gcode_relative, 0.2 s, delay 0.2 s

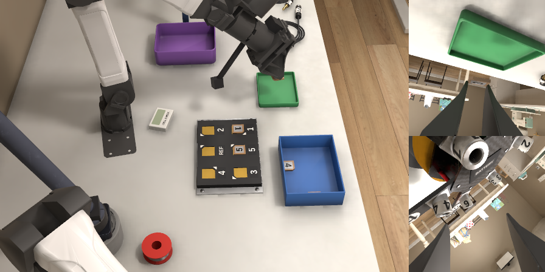R 275 -350 123, 84 34 -42, -8 85 53, 75. L 428 309 70, 72 3 -70, -5 100 0, 24. Camera 131 -604 877, 9 68 -73, 98 -18 -4

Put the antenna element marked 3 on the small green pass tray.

T2 G91 G1 X-0.8 Y1.4 Z-9.2 A0.0 B-0.1 C-0.1 S18.9
